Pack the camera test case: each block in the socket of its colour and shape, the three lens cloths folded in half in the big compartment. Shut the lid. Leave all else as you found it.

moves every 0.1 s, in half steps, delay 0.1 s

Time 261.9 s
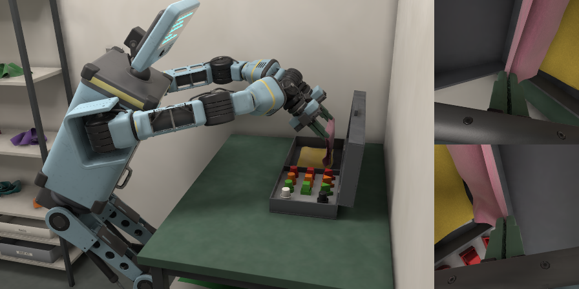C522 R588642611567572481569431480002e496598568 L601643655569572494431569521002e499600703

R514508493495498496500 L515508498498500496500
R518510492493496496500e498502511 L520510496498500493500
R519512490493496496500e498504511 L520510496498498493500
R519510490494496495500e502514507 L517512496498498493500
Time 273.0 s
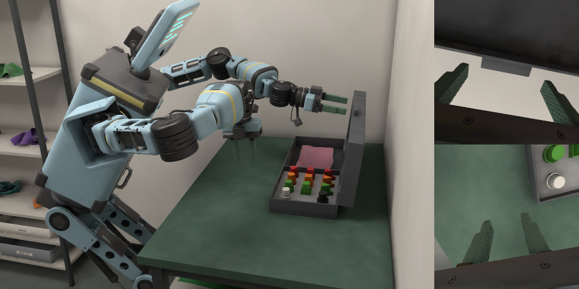C522 R516640563509600497595491472040e472593498 L601613599594517472529500596103e499587672

L539508486
L531506492
L520502496
L510500498
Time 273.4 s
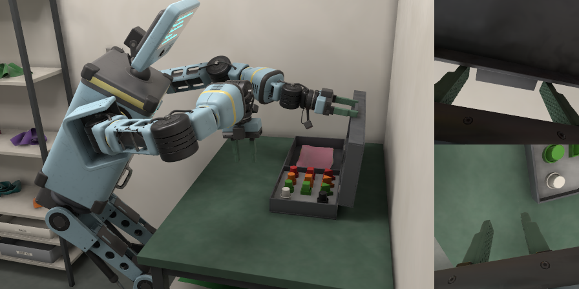C522 R516640563509600497595491472040e472593498 L609615597594517472529500596100e499594662

hold
hold
L500500500500500500495
hold
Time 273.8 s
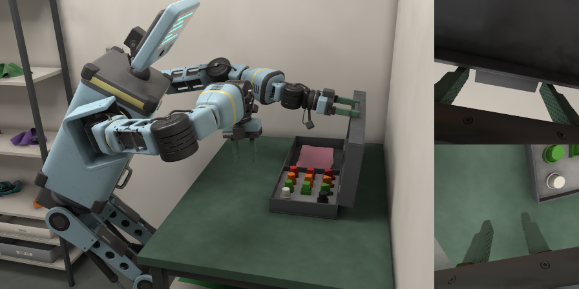C522 R516640563509600498595491472040e472593498 L610615596594517472529500596100e499594661

L500500500500500500495
hold
L500500500500500500495
hold
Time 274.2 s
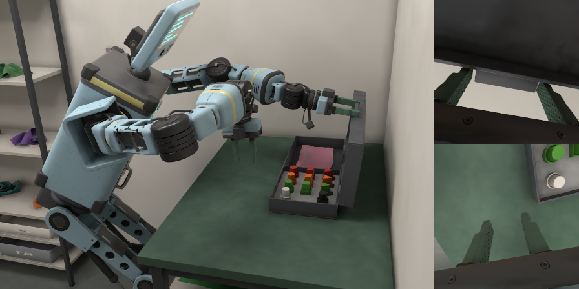C522 R516640563509600498595491472040e472593498 L610615596594517472529500596086e499594661

L500500500500500500495
hold
L500500500500500500495
hold
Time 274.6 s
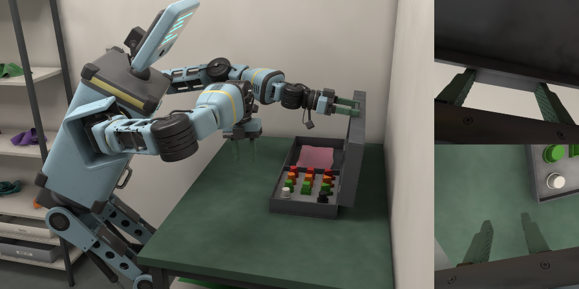C522 R516640563509600498595491472040e472593498 L610615596594517471529500596080e499594661

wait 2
L489500504500500500495
L478498507
L468496509
L462496509
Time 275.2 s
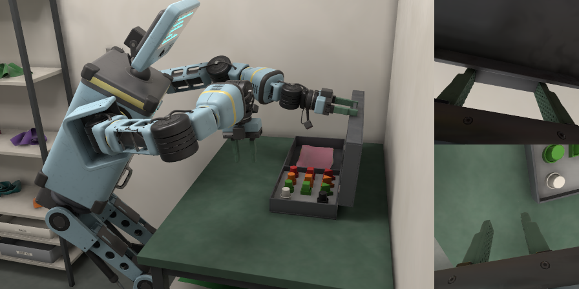C522 R516640563509600498595491472040e472593498 L607614597595517472528500596080e499592664

L458498511503502503500
L455500511
L453502512
L451504513503502503500e492468536
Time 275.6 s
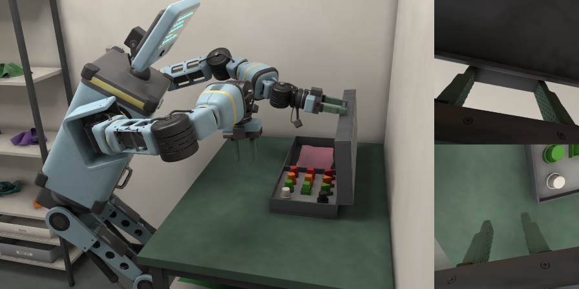C522 R516640563509600498595491472040e472593498 L598614600594518472528501596080e499585676

L451506513
L451510513
L451512513
L451514513503500503500
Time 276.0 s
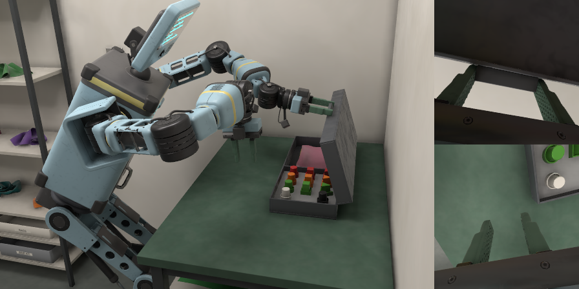C522 R516640563509600498595491472040e472593498 L588616603594518471529501596080e498582681

L455516511
L458516511
L462518509503500503504
L466518508
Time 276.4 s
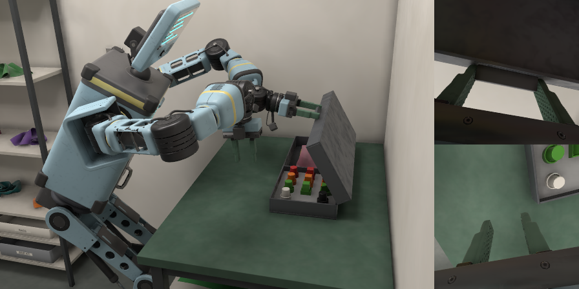C522 R516640563509600498595491472040e472593498 L579620606594519471529501596080e497581687

L469516508
L475514504
L485508502
hold
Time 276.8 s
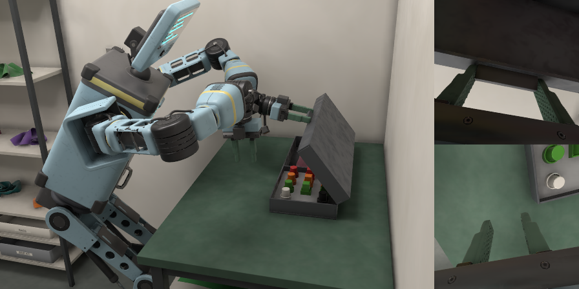C522 R517640563509600498595491472040e472593498 L573623608593520471530501595080e497581690

hold
hold
L489506501
L480512504503498503500e497492500
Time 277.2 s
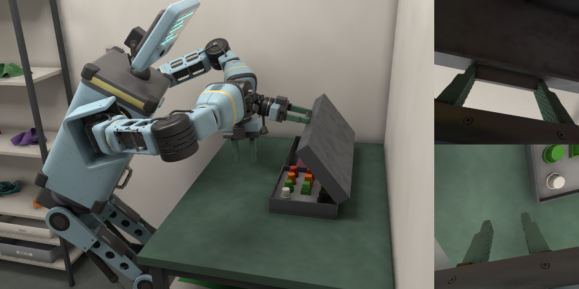C522 R516640563509600498595491472040e472593498 L572624608593520471530501595080e497581691

L473520506e498494499
L471524506
L466530508
L466534508
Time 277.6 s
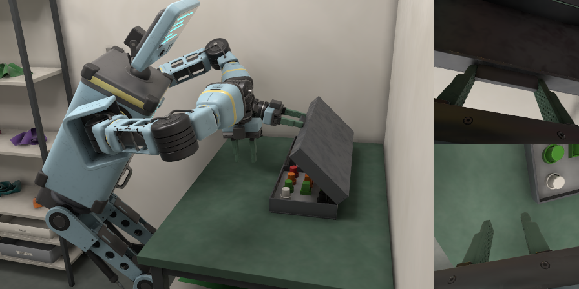C522 R516640563509600498595491472040e472593498 L566629610593521471529501596080e497582692

L468536506505498504500
L469538508
L471540506
L473540506
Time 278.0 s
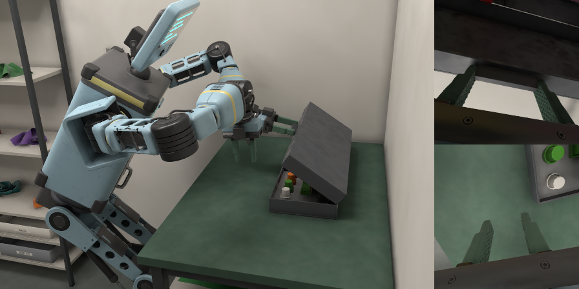C522 R516640563509600498595491472040e472593498 L560636612593522471529501596080e498584694

L476542506
L478542504505500504500
L480542504e504510493
Re499492502 L482542503
